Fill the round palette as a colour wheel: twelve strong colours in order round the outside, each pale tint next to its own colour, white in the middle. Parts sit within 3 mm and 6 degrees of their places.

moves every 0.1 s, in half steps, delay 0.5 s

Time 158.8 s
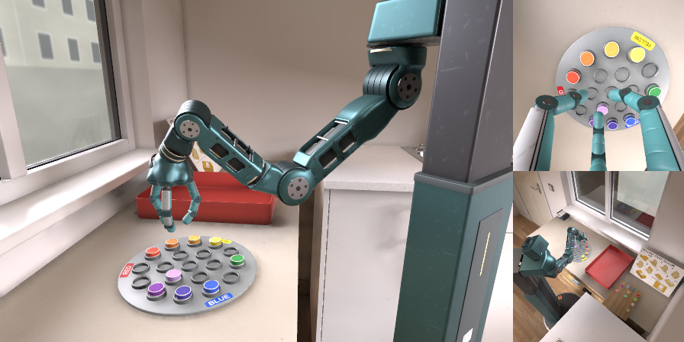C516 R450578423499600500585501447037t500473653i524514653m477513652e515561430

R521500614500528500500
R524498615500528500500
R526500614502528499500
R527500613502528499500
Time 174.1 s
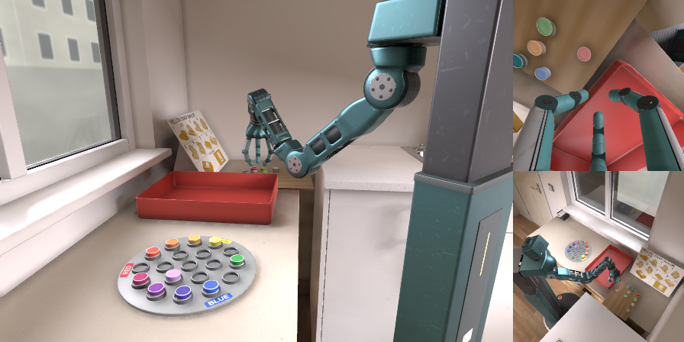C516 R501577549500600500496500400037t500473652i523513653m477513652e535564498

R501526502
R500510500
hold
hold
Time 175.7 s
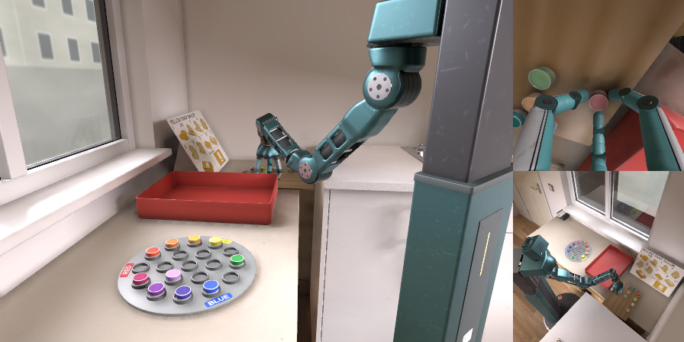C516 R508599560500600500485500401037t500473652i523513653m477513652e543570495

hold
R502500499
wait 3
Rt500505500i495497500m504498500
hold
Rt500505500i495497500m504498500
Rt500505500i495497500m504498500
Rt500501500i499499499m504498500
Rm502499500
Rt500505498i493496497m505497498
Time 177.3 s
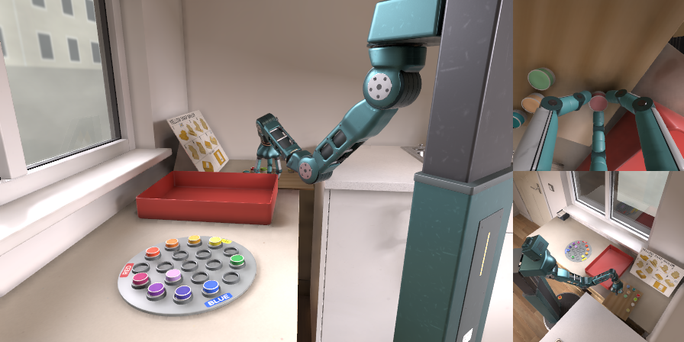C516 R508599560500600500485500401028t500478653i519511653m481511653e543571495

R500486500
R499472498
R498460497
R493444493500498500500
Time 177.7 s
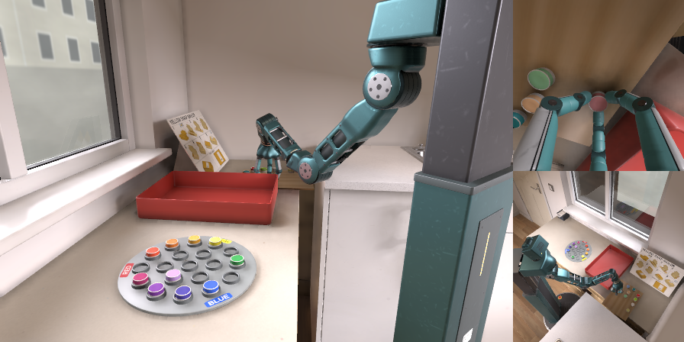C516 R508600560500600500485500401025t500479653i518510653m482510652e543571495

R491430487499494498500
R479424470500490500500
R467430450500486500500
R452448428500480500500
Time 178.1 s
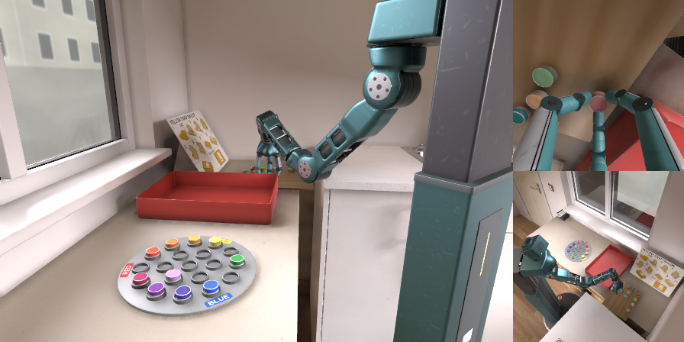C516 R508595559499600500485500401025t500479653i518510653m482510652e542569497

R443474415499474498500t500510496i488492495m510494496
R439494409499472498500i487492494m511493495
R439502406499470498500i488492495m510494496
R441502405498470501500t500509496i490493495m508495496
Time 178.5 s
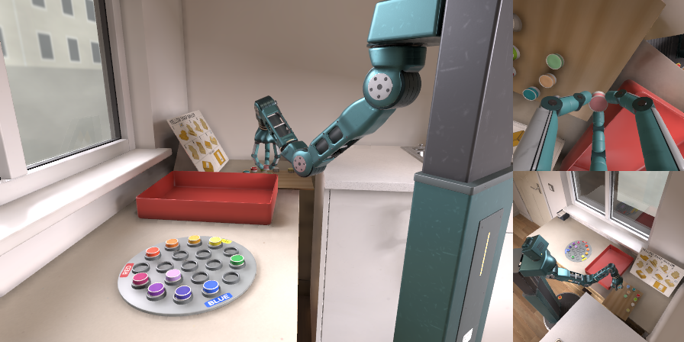C516 R504580553499600501492500400025t500479653i518510653m482510652e536565498

R441500405498470501500i490493495m508495496
R443500404500470500500i490493495
R444500402500468500500i490493495
R446500401498468501500
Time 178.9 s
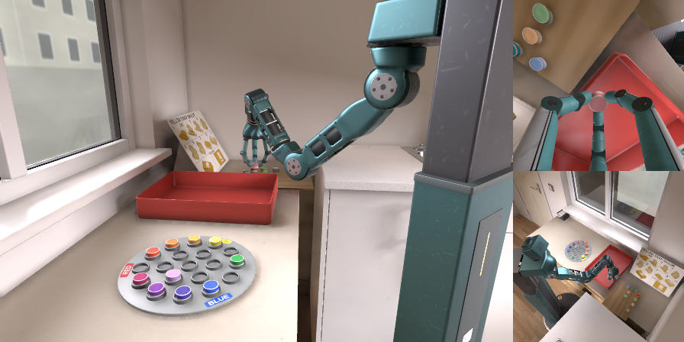C516 R492577535500600501511501401025t500479653i518510653m482510652e530567489

R449500402497470500500
R450500401500470500500
R449500399500468500500
R452500397498468501500
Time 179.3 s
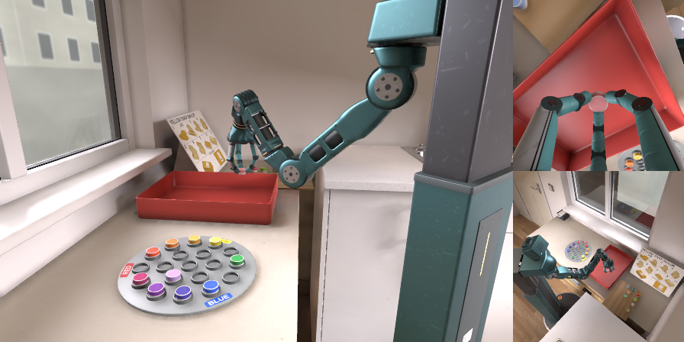C516 R481577515500600501532501405025t500479652i518510653m482510652e525569478

R455500397498468501500
R460500397498470501500
R460500397500470500500
R461500395500470500500
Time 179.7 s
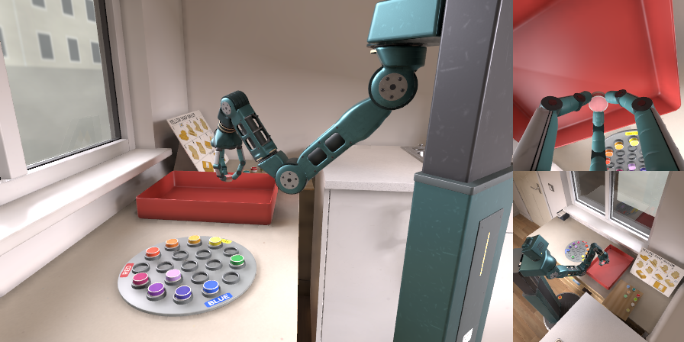C516 R470577495500600501552501415025t500479652i518510653m482510652e521569467

R463500394498470501500
R467500394498470501500i490493494
R469502392498470501500i490493494
R471506391500470500500i490493495
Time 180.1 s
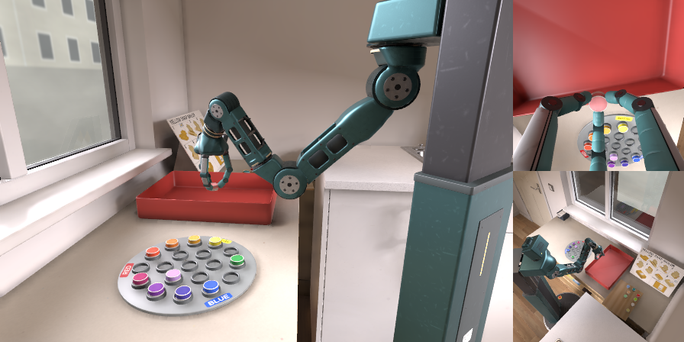C516 R462577474500600501570500428025t500479652i518510653m482510652e518568456

R472510393500472500500i490493495
R472516393498474501500i490493495
R473520395498474501500i490493495
R476526395498474501500i489492495m509494496
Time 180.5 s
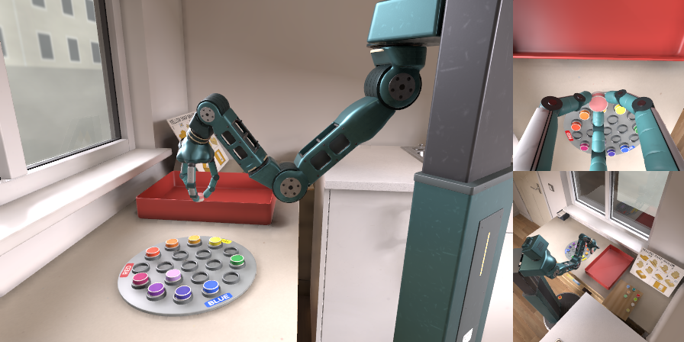C516 R455578452500600501583500445025t500479652i518510653m482510652e516566445

R479532400498476501500t500510496i488491494m510493495
R481540413500480500500t500511495i487491493m512492494
R485542433500484500500t500512495i486490493m512492494
R491540455498490501500i486490493m512492494
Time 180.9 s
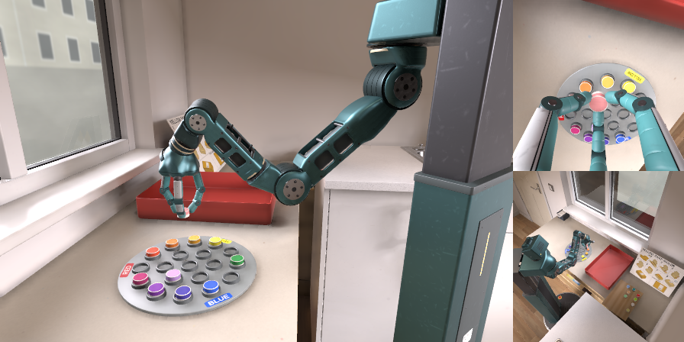C516 R449581430500600501592500462025t500479652i518510653m482510652e516563435

R496534476i486490493m512492494
R499524491t500508496i490493495m508495496
Ri490493495m508495496
Ri490493495m508494496
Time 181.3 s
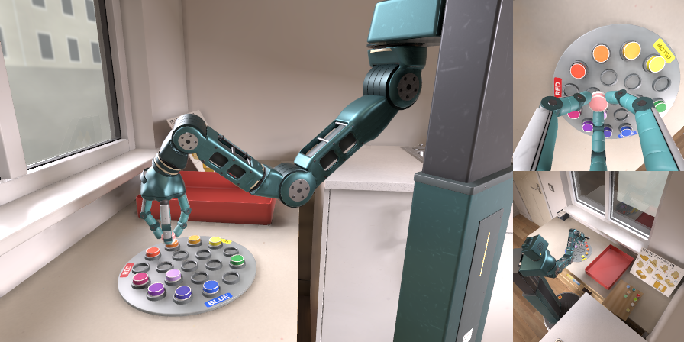C516 R445589410501600501597500477024t500479652i518510653m482510652e516561427

Ri491493495
Ri491493495m508494496
R500506503i491492495m508494496
R499516506i490492495m508494496
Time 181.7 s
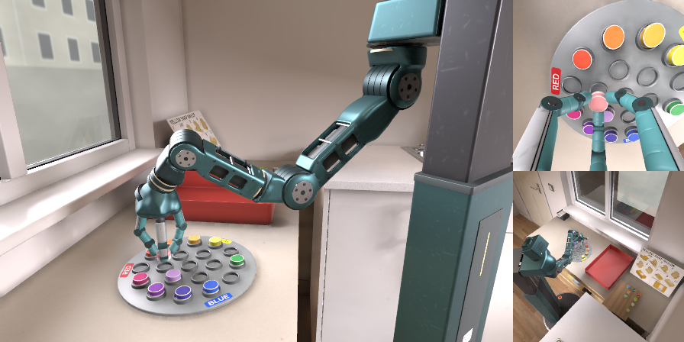C516 R444593408500600500598500478025t500479652i518510653m482510652e518562426

R499524506i490492495m508494496
R500524503i491492495m508494496
R501520502i491492495m508494496
R500514500i491492495m508494496
Rt500508497i491492495m508494496
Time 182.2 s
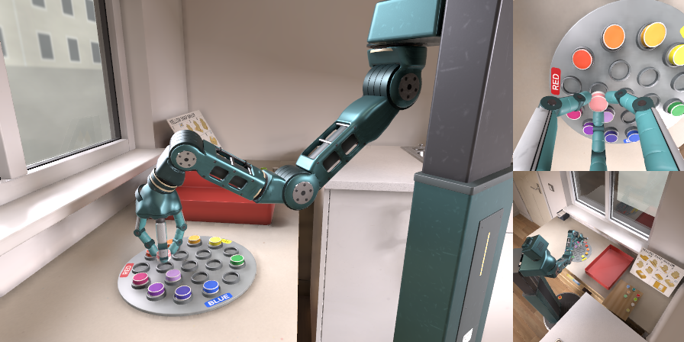C516 R444594408500600500598500478025t500479652i518510653m482510652e518563427

R500502500i491492495m508494496
Ri491492495m508494496
Ri491492495m508494496
Ri491492495m508494496
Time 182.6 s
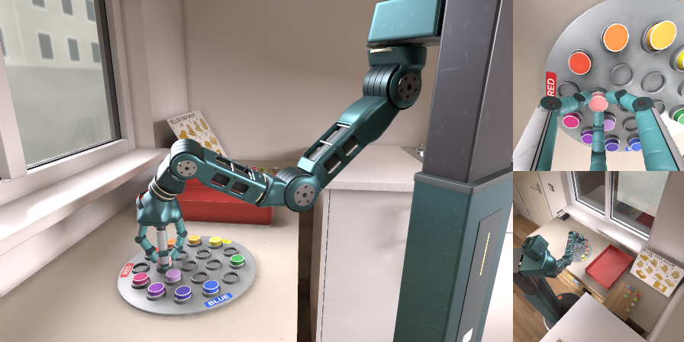C516 R444599409500600500598500478025t500479652i518510653m482510652e519564427

Rt500504498i495496498m504497498
Rt500501500i499500500m501500500
R500498500t500499500i501500500m499500500
Rt500498500i501501500m499501500
Rt500498500i502501500m498501500
Rt500497500i502501500m498501500
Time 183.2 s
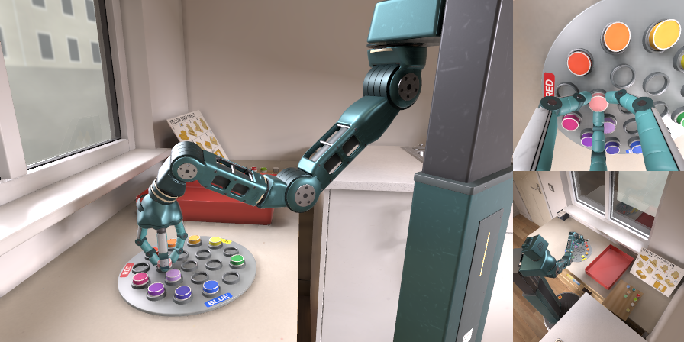C516 R444599409500600500598500478025t500479652i518510653m482510652e519564427

Rt500497500i503502500m497502500
Ri503502500
hold
Ri501501499
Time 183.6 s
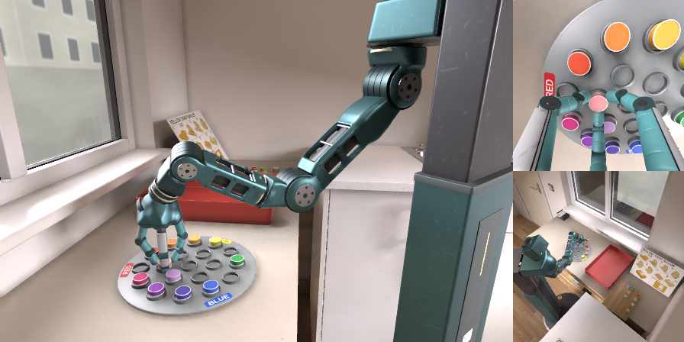C516 R444599409500600500598500478029t500477652i519511653m480511652e519564427

R501496502
R501486502
R503474508
R505464514500502500500
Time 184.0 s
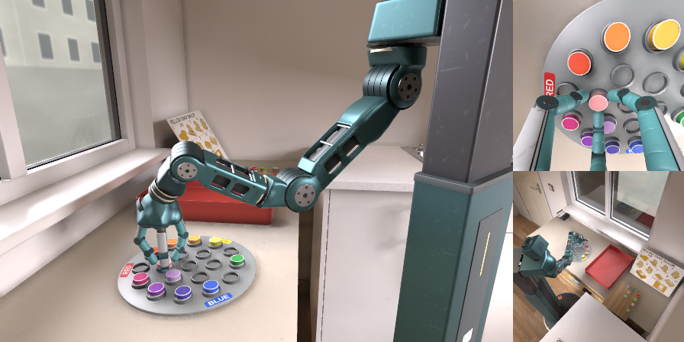C516 R444599409500600500598500478036t500474653i523513653m477513652e519564427

R509456530500506500500
R513448547500510500500
R521448568500516500500
R528452585500520500500
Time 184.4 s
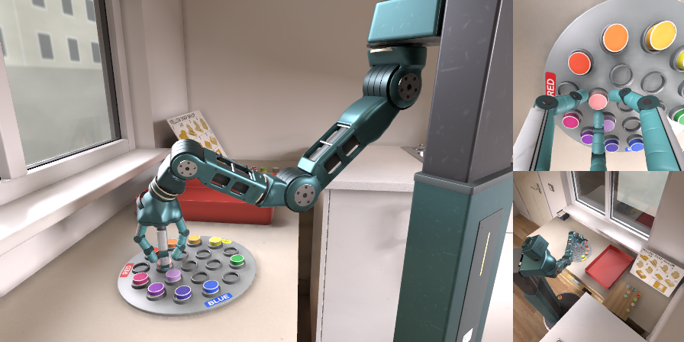C516 R444597409500600500598500478036t500473653i523513652m477513652e519564427

R530458596502522499500
R532466602500524497500
R532474605500526497500
R533482606502528499500
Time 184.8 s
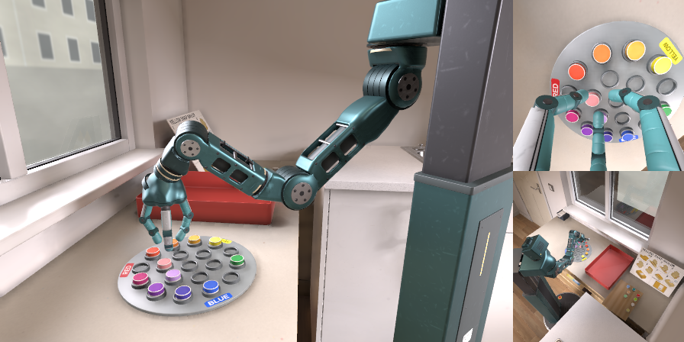C516 R447587418499600500596501471036t500473653i523513652m477513652e517564431

R533486606500528500500
R533492606500530500500
R534496608502530499500
R533498606502530499500
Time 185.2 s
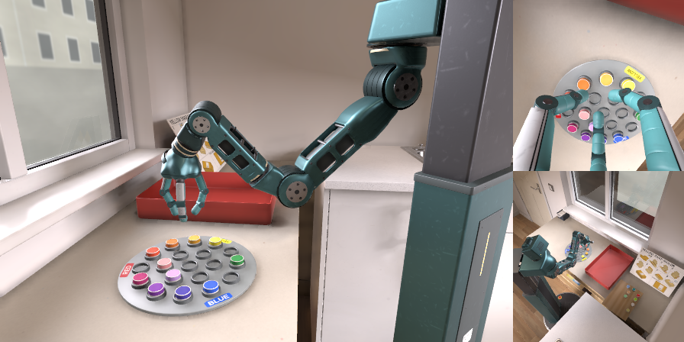C516 R453579439500600500589500455036t500473653i523513652m477513652e517566440

R533498606502530499500
R533500606500530500500
R534500608500532500500
R534500608502532499500
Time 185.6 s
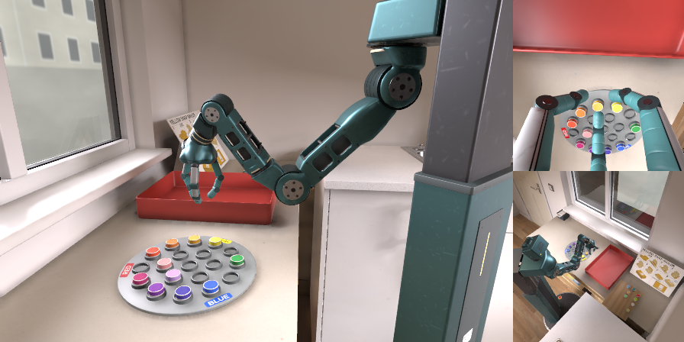C516 R460577461499600500578500438036t500473653i523513652m477513652e519568450

R532500609502532499500
R531500608502530499500
R533500606500530500500
R533500606500530500500
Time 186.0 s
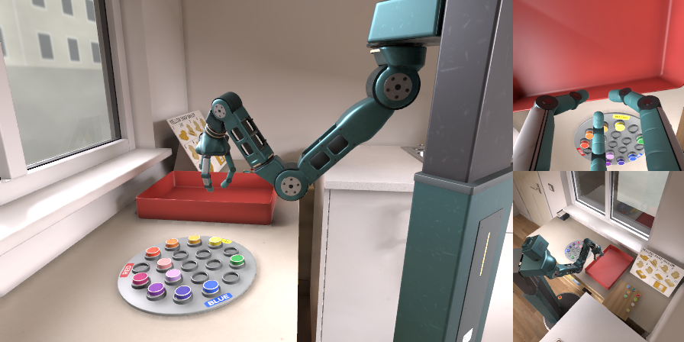C516 R467577483499600499563500422036t500473653i523513652m477513652e521569461

R533500606500530500500
R533498606502530499500
R534498608502528499500
R533498606503528500500
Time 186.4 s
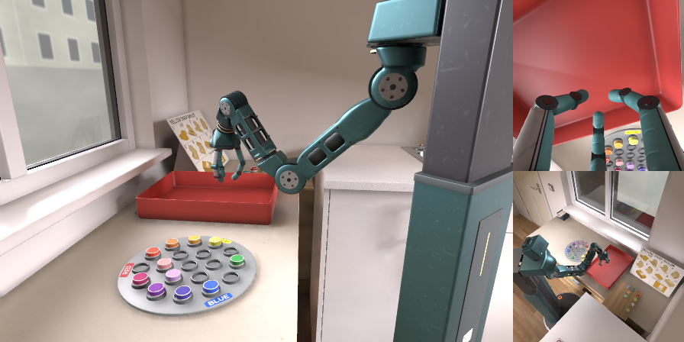C516 R473577505500600500544500410036t500473653i523513652m477513652e522568473

R533500606501526502500
R533500606501526502500
R534502608500526500500
R533502606502524499500
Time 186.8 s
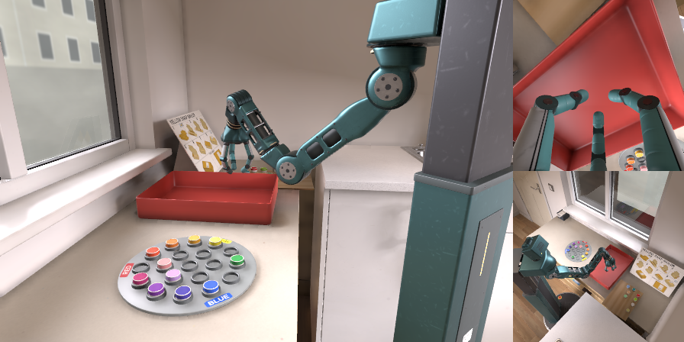C516 R480577527500600499525499403036t500473653i523513652m477513652e525564484

R533508606502524499500
R533516604503522500500
R531528600501520502500
R529540594501518502500
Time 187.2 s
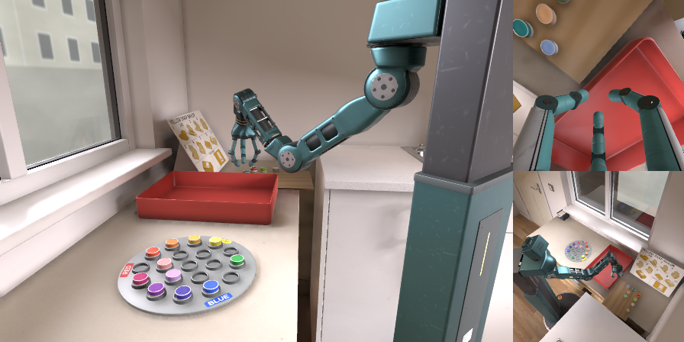C516 R486577549500600499506499400036t500473653i523513652m477513652e527558496

R523548579503516500500
R517554559503512500500
R508550536
R504540517
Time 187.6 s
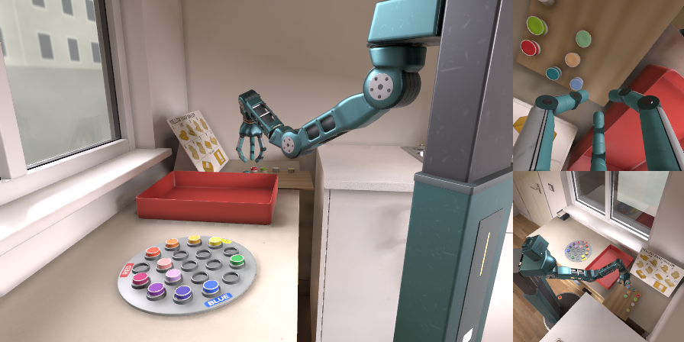C516 R493581570500600499490499400036t500473653i523513652m477513652e530550507

R501526504
hold
hold
R500500500
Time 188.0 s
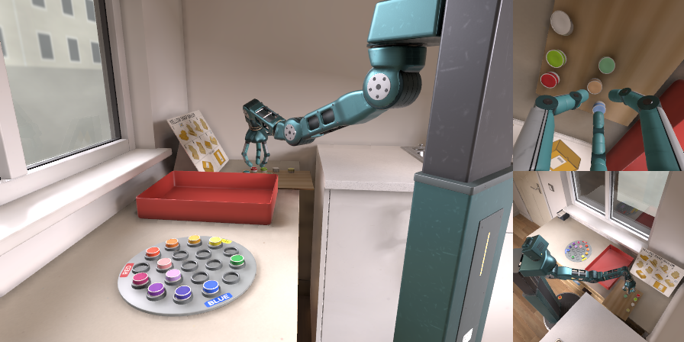C516 R497591583500600499482499402036t500473653i523513652m477513652e532542513

hold
R500506500500502500500
R500516500
R502522499
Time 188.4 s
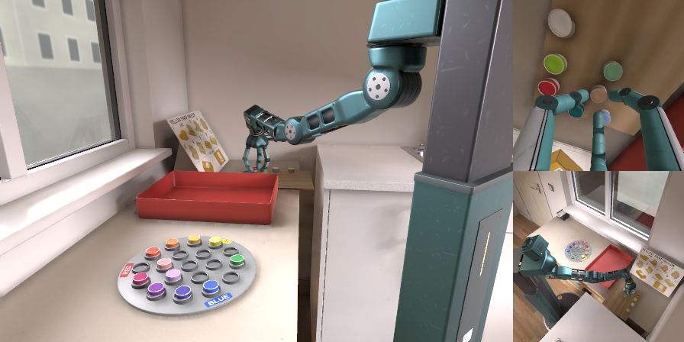C516 R497594584500600500482500402036t500473653i523513652m477513652e533543513

R502522499
R500518500
R501510502
R500504503
R500502500
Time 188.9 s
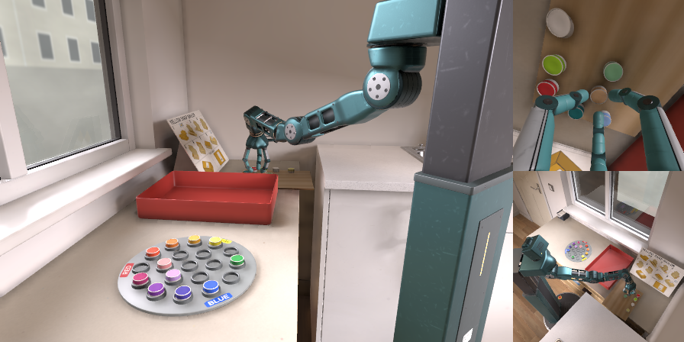C516 R497596584500600500481500402036t500473653i523513652m477513652e533543513

hold
hold
hold
Rt500505500i496498500m504498500
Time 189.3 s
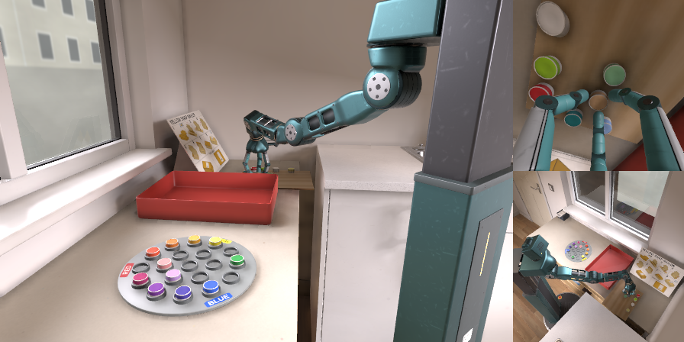C516 R497599584500600500481500402036t500473653i523513652m477513652e533544513

hold
Rt500505500m504498500
Rt500505500i496498500m504498500
Rt500501500i499499500m504498500
Rt500501500m501500500
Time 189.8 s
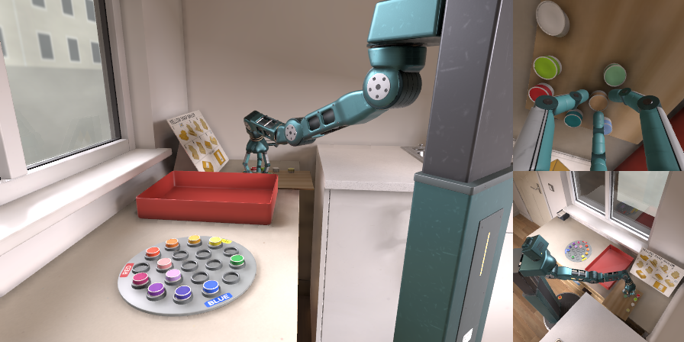C516 R497600584500600500481500402036t500474653i523513652m477513652e533544513

Rt500505497i494497497m505497497
Rt500510496i489494495m510494495
Rt500512495i486492493m514492493
hold
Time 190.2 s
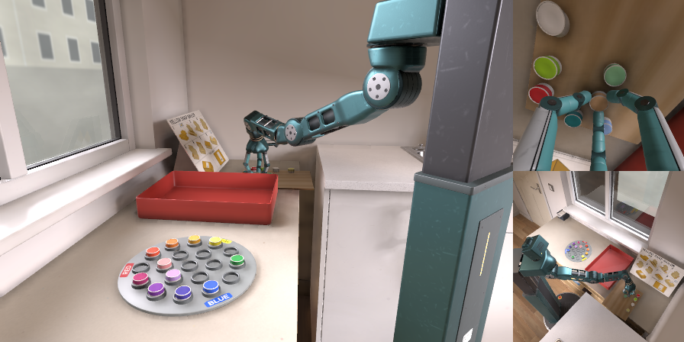C516 R497599584500600500481500402027t500478653i520512653m482511653e533544513

R500494500
R500486500
R498472497500498500500
R496460491
R491450477500496500500
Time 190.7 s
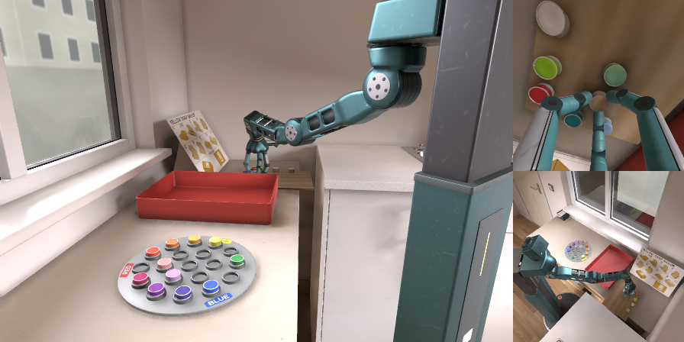C516 R497600584500600500481500402025t500480652i519511652m483510652e533544513

R487442460500492500500
R480438440499488498500
R473440423499486498500
R469452410499482498500
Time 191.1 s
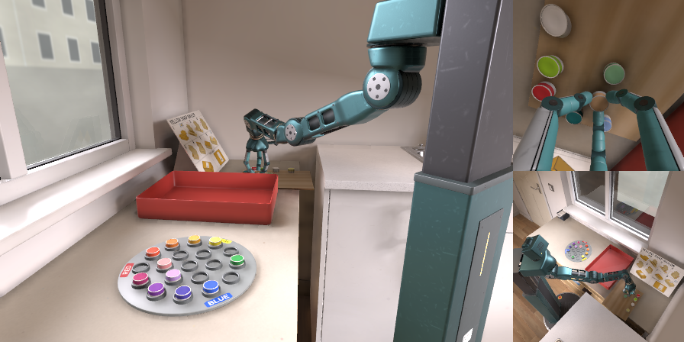C516 R497596584500600500482500402024t500480652i519511652m483510652e533544513

R466466402500480500500
R464478396499478498500
R464490393497476500500
R464496393497476500500
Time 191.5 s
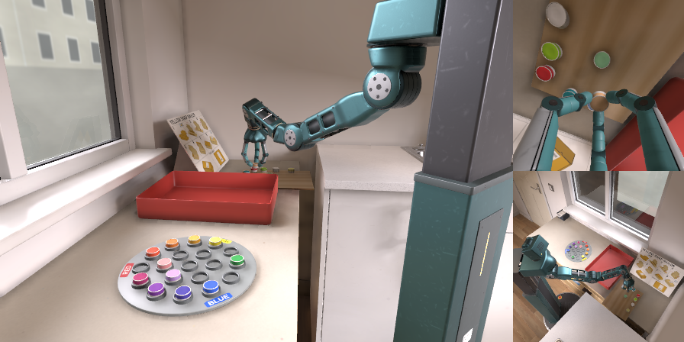C516 R494584574500600500488500401024t500480652i519511652m483510652e531550507

R464500393497474500500
R464500393499474498500
R464502393500474500500
R466500395500474500500
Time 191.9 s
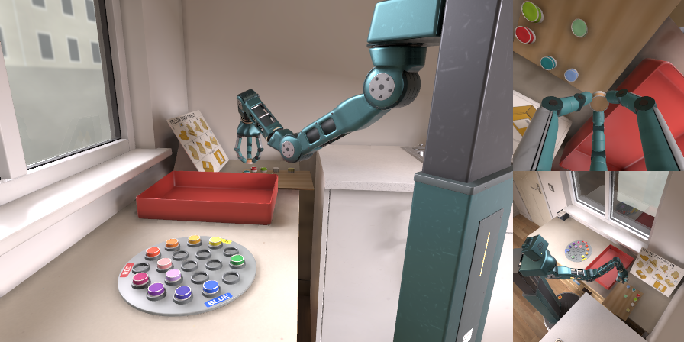C516 R487577554500600501502501400024t500480652i519511652m483510652e527557497

R467500394497472500500
R467500394497470500500
R467502394498470501500
R467500394500470500500
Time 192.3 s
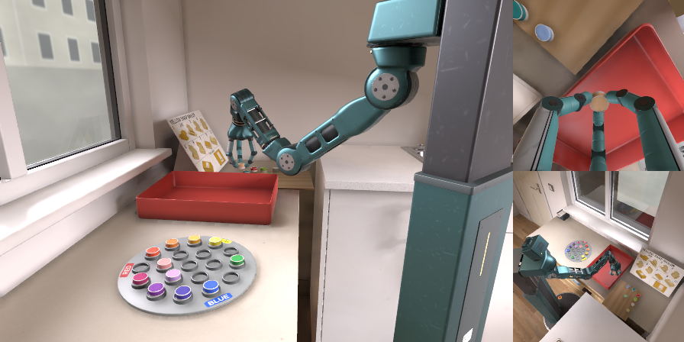C516 R480577532500600501520501402024t500480652i519511652m483510652e524564485

R469500392499470498500
R469500392499470498500
R469500392498470501500
R470500394498470501500
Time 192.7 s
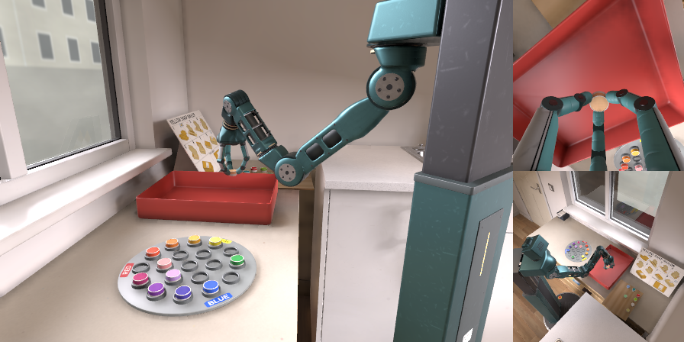C516 R473577510500600500540500408024t500480652i519511652m483510652e522567474

R470500394500468500500
R472500393500468500500
R472502393498470501500
R472504393497470500500
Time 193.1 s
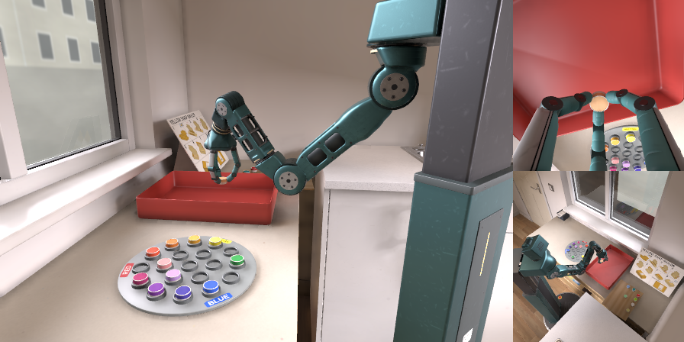C516 R467577488500600501558500419024t500480652i519511652m483510652e520569462

R472508393499470498500
R472512393500472500500
R473520395498472501500
R475526398498474501500
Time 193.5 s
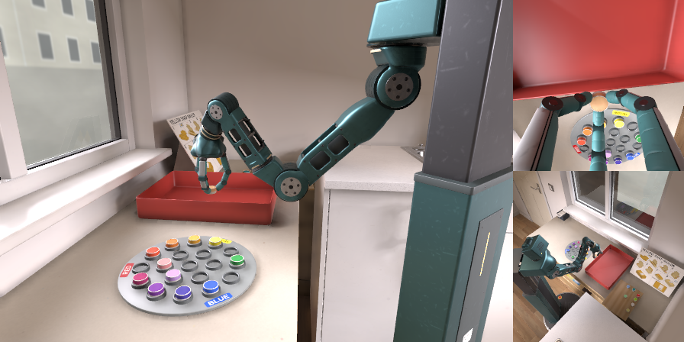C516 R461577466500600501575501434024t500480652i519511652m483510652e519568451

R476534402498476501500
R479540414498478501500
R485546433498482501500
R490544458500490500500
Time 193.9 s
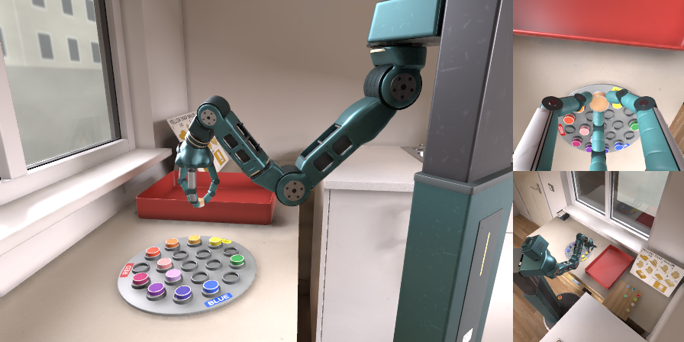C516 R455579444501600501587500450024t500480652i519511652m483510652e518567441

R494536477500496500500
R497522492498498501500
R499510498
Ri487491493m513494493
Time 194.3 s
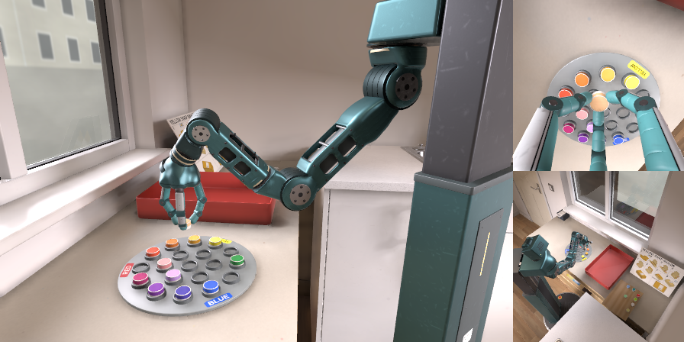C516 R451588424501600500594500467024t500480652i519511652m483510652e520567433

Ri487491493m513494493
Ri487491494m513494494
R501506502i487491494m513494494
R502518503i487491494m513494494
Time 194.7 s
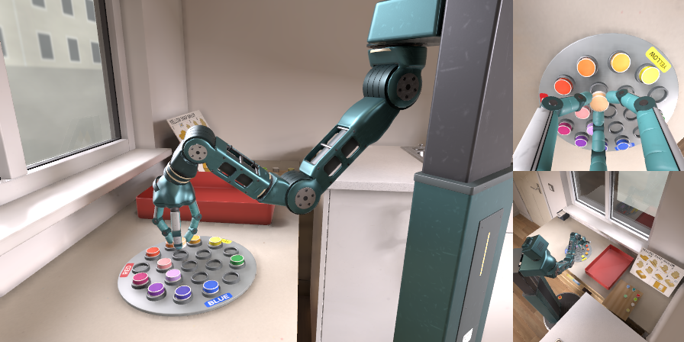C516 R450593421501600500595499469024t500480652i519511652m483510652e521568432

R502524503m513494494
R501524502i487491493m513494494
R500518500i487491493m513494494
R500514500501500502500i487491493m513494494
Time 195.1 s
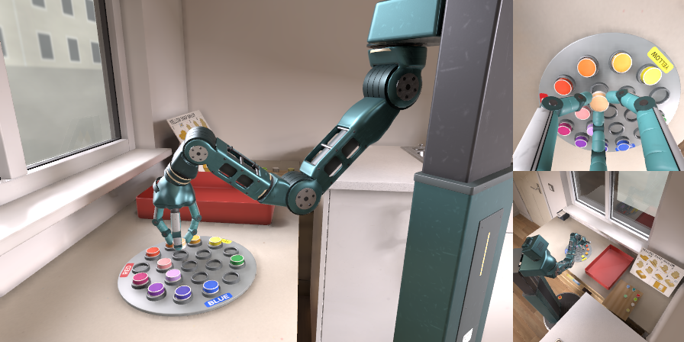C516 R450593421500600500595500469024t500480652i519511652m483510652e521568433

Ri487491493m513494494
R500504500i487491494m513494494
Ri487491493m513494494
Ri487491493m513494494
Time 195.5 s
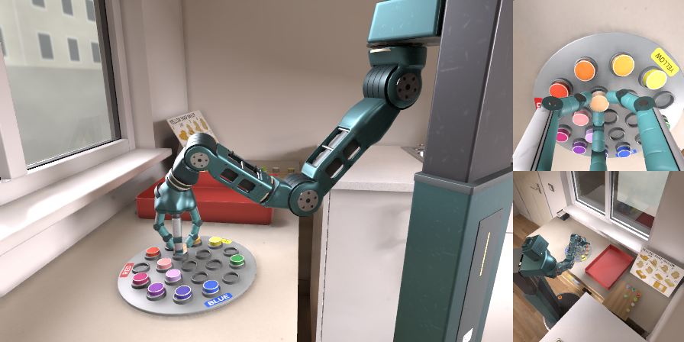C516 R450598421500600500595499469024t500480652i519511652m483510652e523570433

Ri487491493m513494494
Rt500505498i493495497m507497497
R500500500t500501500i500500501m501500500
Rt500499500i501500500m499500500
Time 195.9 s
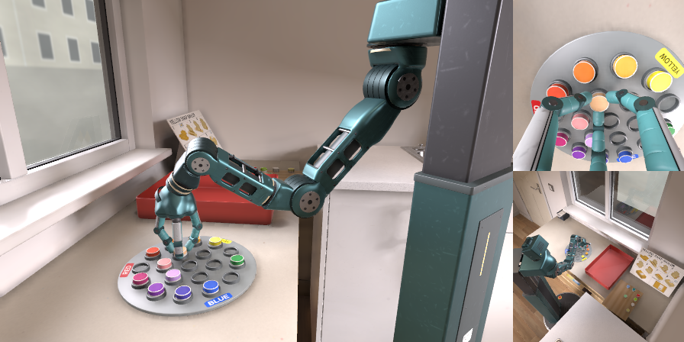C516 R450599421500600500595500469024t500480652i519511652m483510652e523570433

Rt500498500i501501500m499501500
Ri501501499m498501500
Rt500497500i502501500m498501500
Rt500497500i503502500m497502500
Rt500496500i502501500
Rm498501500
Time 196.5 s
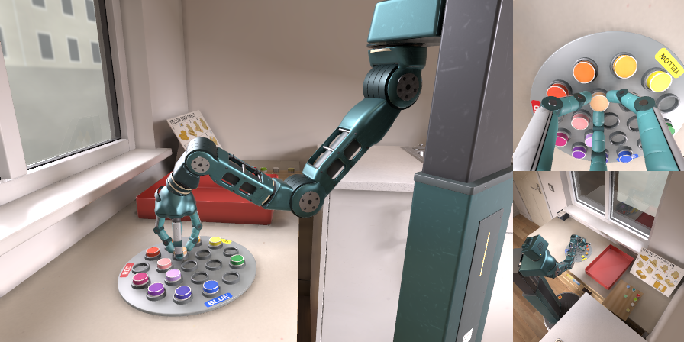C516 R450599421500600500595500469028t500479653i520512653m481511652e523570433

Rm498501500
R500494500
R501486502
R502474506500502500500
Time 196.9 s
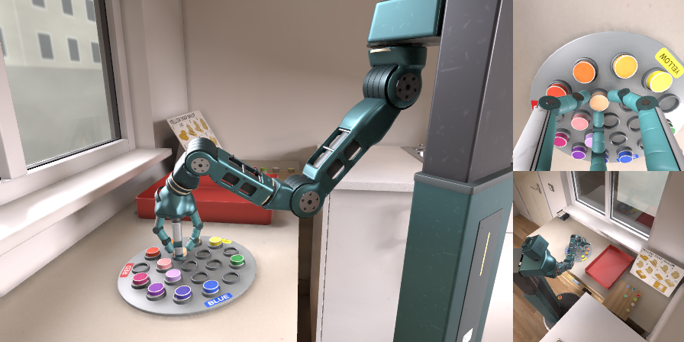C516 R450599421500600500595500469033t500475653i523513653m479512652e523570433

R503464515
R508454529500506500500
R512446545500510500500
R517444566500514500500
